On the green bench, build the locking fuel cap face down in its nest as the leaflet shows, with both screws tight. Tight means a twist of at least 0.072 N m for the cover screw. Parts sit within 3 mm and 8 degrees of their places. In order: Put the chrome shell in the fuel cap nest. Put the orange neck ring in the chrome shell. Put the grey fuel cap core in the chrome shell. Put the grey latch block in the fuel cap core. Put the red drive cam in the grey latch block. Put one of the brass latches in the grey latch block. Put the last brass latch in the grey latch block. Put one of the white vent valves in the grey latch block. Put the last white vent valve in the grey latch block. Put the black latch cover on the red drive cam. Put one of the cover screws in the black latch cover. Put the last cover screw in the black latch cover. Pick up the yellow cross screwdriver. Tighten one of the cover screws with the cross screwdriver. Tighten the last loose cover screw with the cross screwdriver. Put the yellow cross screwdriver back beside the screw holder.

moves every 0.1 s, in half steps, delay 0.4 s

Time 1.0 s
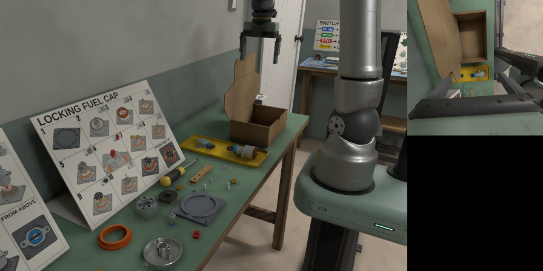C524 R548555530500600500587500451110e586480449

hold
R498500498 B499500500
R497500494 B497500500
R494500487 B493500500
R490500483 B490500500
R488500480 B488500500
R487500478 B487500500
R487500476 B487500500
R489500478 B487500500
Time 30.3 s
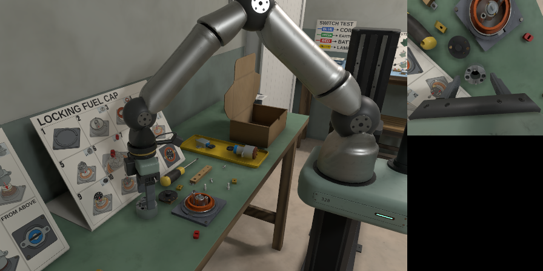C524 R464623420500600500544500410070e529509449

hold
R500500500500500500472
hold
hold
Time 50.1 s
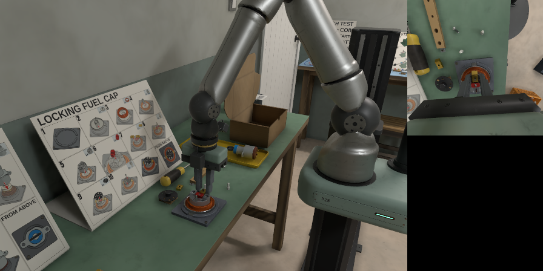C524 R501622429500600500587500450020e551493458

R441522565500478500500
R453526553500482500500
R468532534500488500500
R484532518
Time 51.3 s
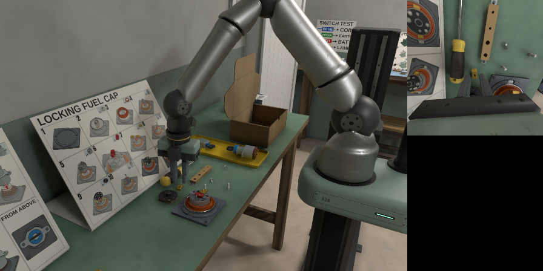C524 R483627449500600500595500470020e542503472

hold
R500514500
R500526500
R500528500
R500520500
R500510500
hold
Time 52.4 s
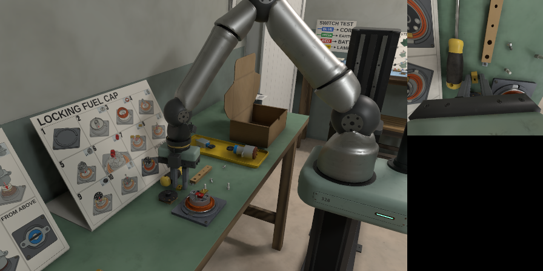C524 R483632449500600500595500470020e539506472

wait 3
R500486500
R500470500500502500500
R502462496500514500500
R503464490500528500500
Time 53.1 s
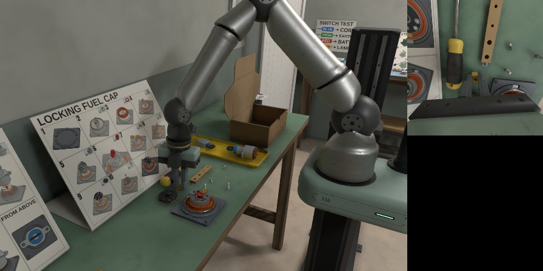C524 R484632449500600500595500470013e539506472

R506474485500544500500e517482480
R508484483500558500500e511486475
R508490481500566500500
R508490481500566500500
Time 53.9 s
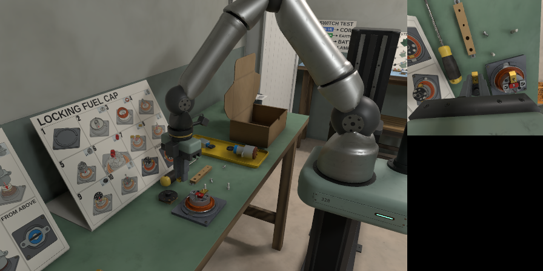C524 R485623445500600500572500431013e545499465

R508492481500564500500
R508492481500566500500
R508492481500566500500e509492479
R508492481500566500500
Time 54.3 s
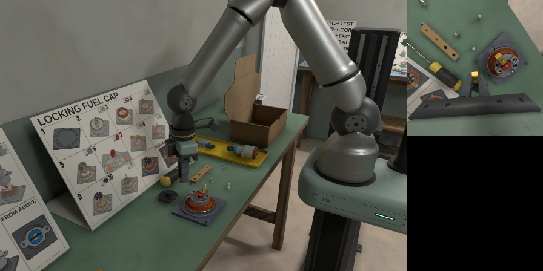C524 R487620440500600500530500404013e546496457

R508492481498566500500
R509494479498564500500
R508496481500564500500
R506496481500566500500
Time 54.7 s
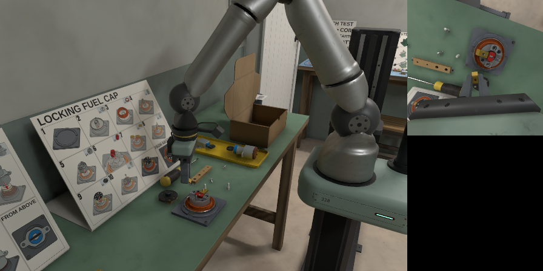C524 R489619436500600500480500402013e548494451

R508496481500566500500
R508496481500566500500
R508496481500566500500
R508498481500566500500
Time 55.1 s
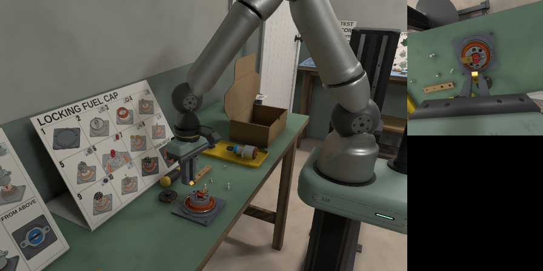C524 R491617432500600500435500424013e550492445

R508498481500566500500e506498481
R508498481500566500500e506498483
R508500481500564500500
R508502481500562500500
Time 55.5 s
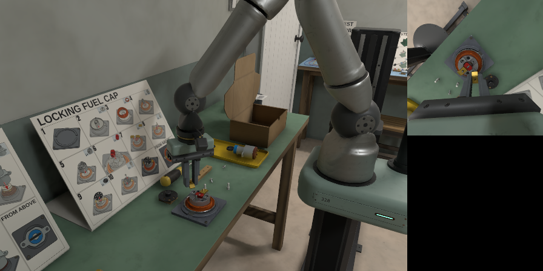C524 R492617428500600500409500459013e552491439

R506502485500554500500
R505504489500544500500
R503506492500530500500
R503506494500518500500
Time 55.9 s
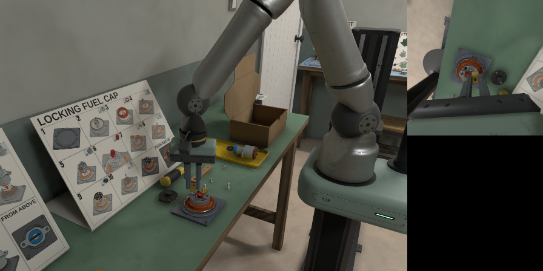C524 R494616423500600500401500514013e554490435

R500502498500508500500
hold
R500500500500500500500
hold
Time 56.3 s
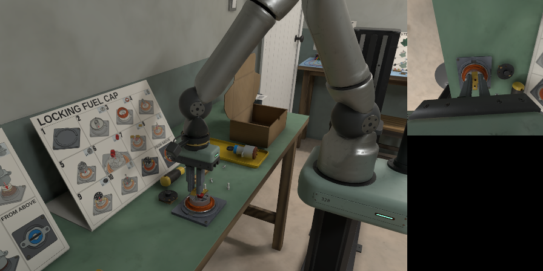C524 R495617421500600500412500547013e554490431

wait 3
R500504500500502500500
R500510500
R500512500
R500512500
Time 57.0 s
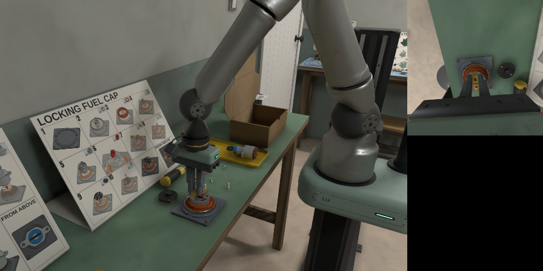C524 R496618420500600500413500550013e554491430

R500516500
R500518500
R500514500
R500508500
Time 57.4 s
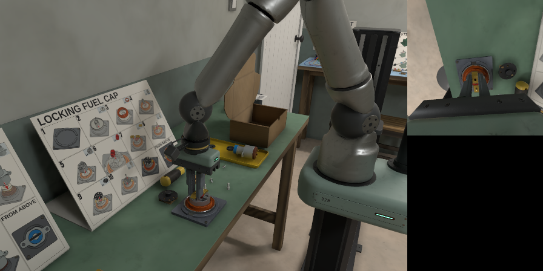C524 R496620420500600500414500551013e553491430

R500504500
hold
R500502500
hold
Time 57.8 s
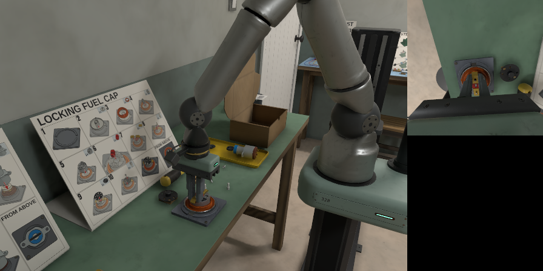C524 R496623420500600500414500551013e551493429

R500502500500500500510
R500502500500500500507
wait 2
R500498500
R500484500
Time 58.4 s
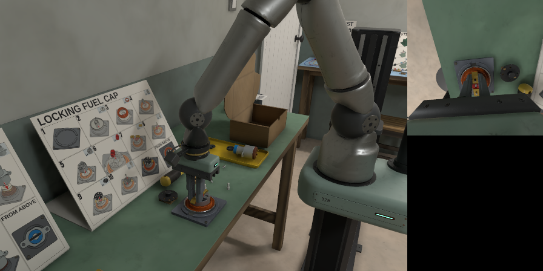C524 R495623420500600500414500551013e551493429

R502470500500498500500
R507464507500488500500
R512468516500474500500
R521482527500458500500
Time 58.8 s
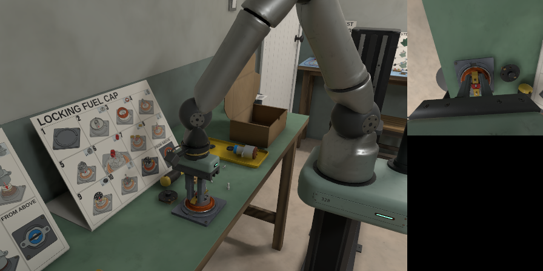C524 R495623420500600500414500551020e551493429

R530498534500442500500
R534506538500434500500e514490536
R535508541500434500500e512492536
R533510540500434500500e512492532
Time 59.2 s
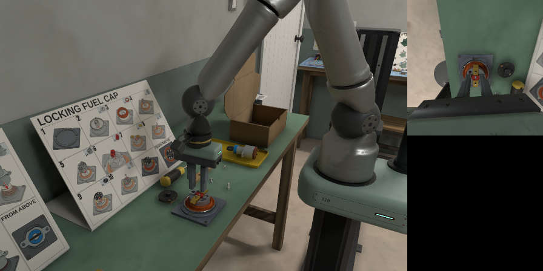C524 R497616422500600500409500542020e556489431

R534512538500434498500
R533516540500434500500
R535518541500434500500
R535518539502434500500
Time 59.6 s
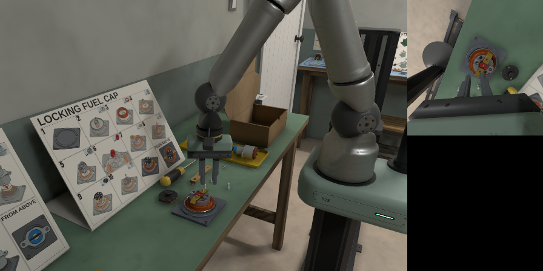C524 R505617431499600500401499490020e560487438

R532518536502436500500
R528516534500444500500
R523514529500456498500
R516510518500470498500
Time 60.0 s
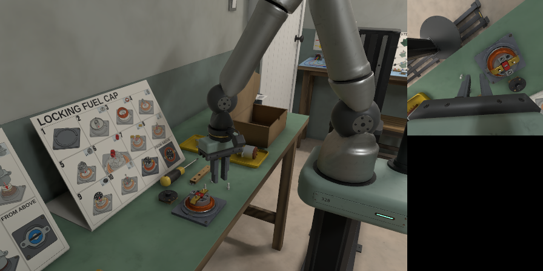C524 R513620440500600500418500443020e562486444

R509504509500482500500
R505502505500490500500
hold
hold
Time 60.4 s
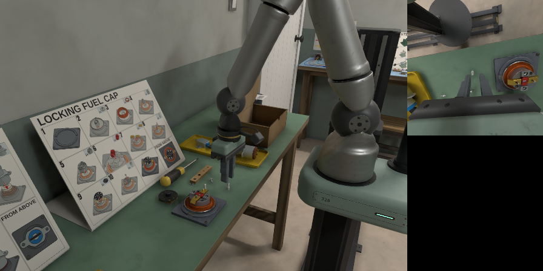C524 R518624446500600500443500418020e562486449

hold
hold
hold
hold
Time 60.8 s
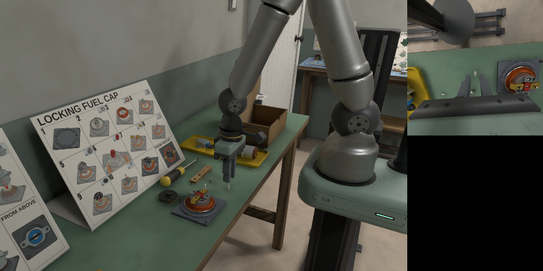C524 R519624448500600500451500413020e562486450

R498512500
R498524502
R498526500
R500520500
R500510500
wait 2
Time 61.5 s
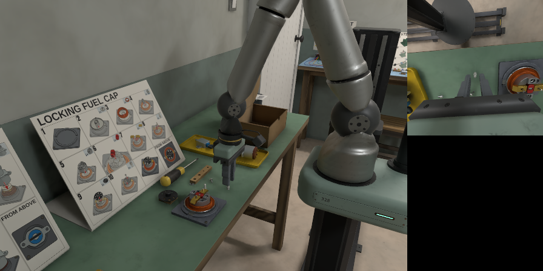C524 R519628448500600500451500413020e559487451

R500500500500500500480
hold
hold
hold
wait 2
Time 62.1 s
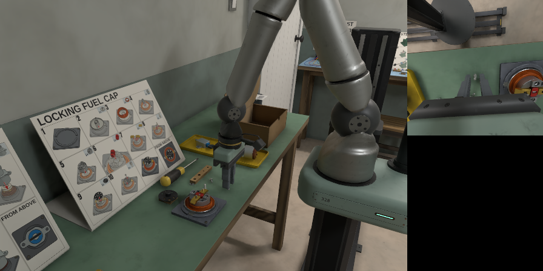C524 R519630448500600500451500413020e557489451

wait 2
R500486500
R498472498
R492460487
R479456471
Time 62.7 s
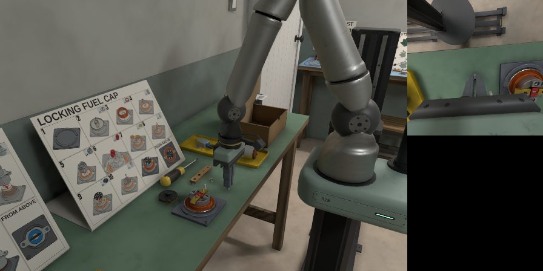C524 R519630448500600500451500413004e557489451

R464460449e514494486
R452468432500498500500e494502483
R445476423e480508479
R449482423
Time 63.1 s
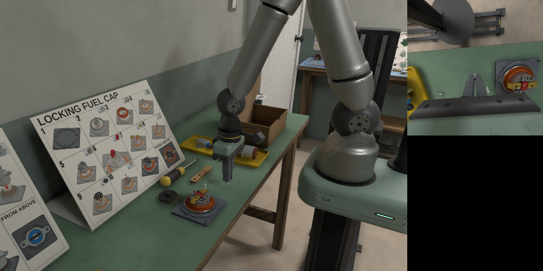C524 R517623446500600500451500413004e562486450

R456490436
R464496449
R474498465500498500500
R485500478
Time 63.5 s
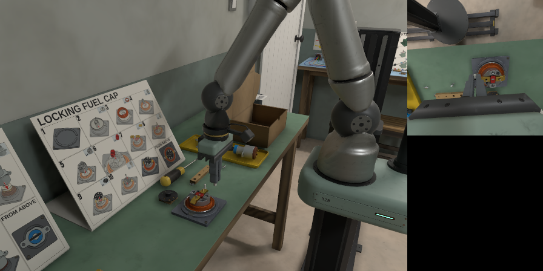C524 R507616431500600500452500412004e562486446

R493500491
hold
hold
R500500500
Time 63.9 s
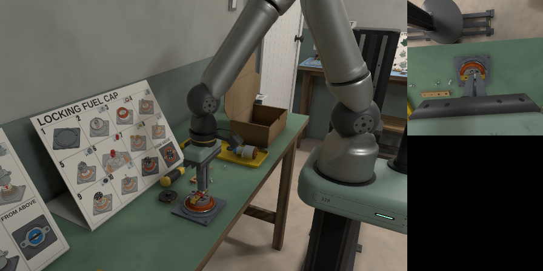C524 R500615421500600500453501412004e556488442

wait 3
R500506500
R500512498500498500500
R500514498
R502514500
R500518500
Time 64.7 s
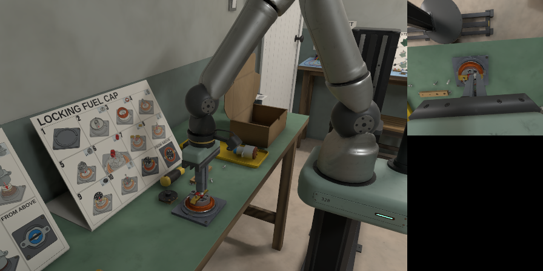C524 R499615420500600500453500412004e556489441

R500520500
R500516500
R500512500
hold
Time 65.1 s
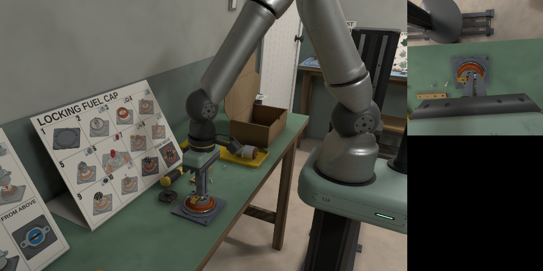C524 R500618420500600500454500411004e554490441

hold
hold
R500502500500500500510
R500502500500500500506
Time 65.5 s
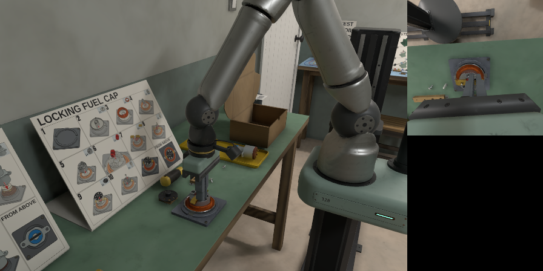C524 R499622420500600500453500411004e551491440

hold
hold
R500494500
R502482502
R501472508
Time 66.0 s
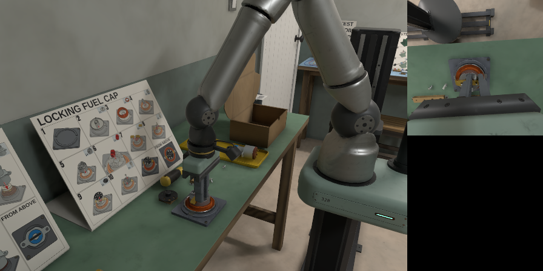C524 R499622420500600500453500412013e551492440

R502470518
R503478539
R506496563500502500500
R505510577
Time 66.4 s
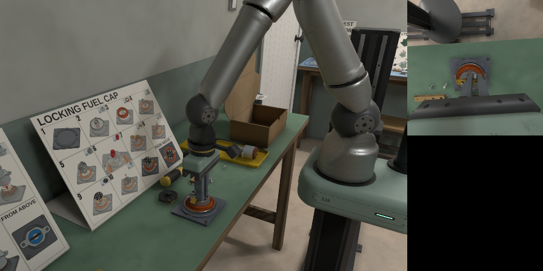C524 R500620420500600500453500411010e552491440

R506520577500502500500
R508526567500504500509
R504532553e482512530
R502530536e481512524
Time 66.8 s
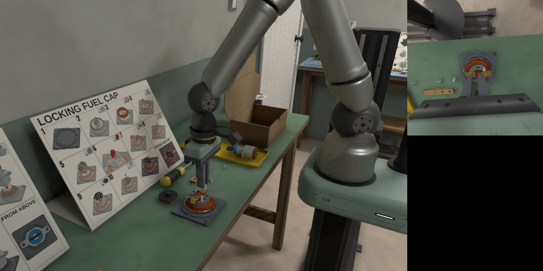C524 R500616428500600500453500412010e557488444

R501520522
R501510510
R501504504
hold
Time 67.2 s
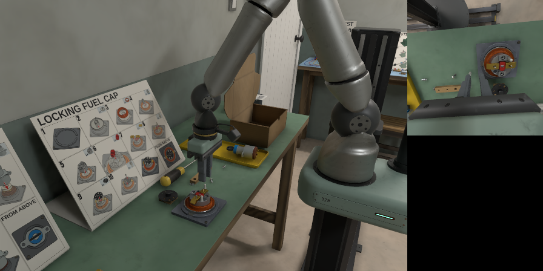C524 R502621443500600500451500413019e555490450

hold
hold
hold
hold
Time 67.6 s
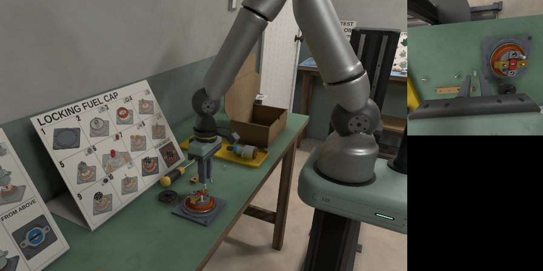C524 R502624446500600500451500413019e553491452

hold
R500512500
R500524500
R498526500
R500520500
hold
R500504500
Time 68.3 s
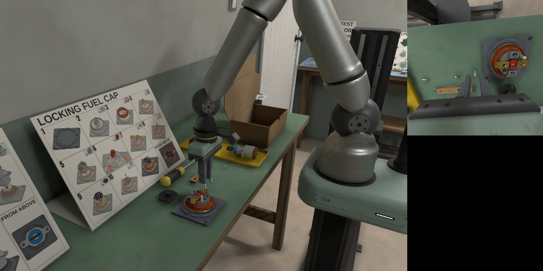C524 R502625446500600500451500413019e552491452

hold
R500500500500500500480
hold
hold
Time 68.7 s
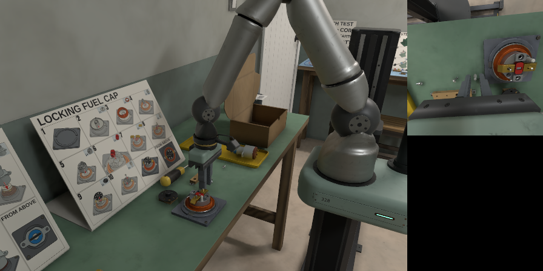C524 R502630446500600500451500413019e549493452

hold
hold
hold
R500488500
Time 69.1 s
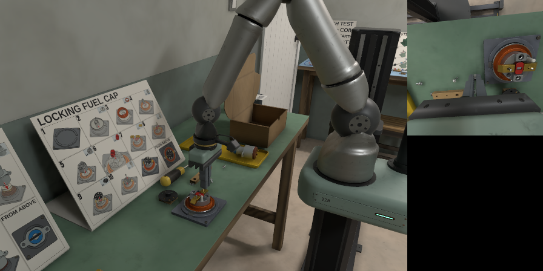C524 R502630446500600500451500413005e548493452

R498474498
R495462489
R493456479
R489454460500498500500
R485460446500496500500
R483474445
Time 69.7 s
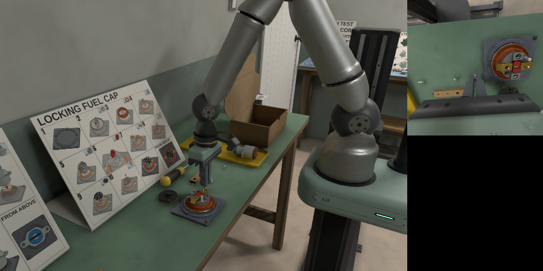C524 R502627446500600500451500413004e551492452

R486484454500498500500
R490492467500498500500
R495498479
hold
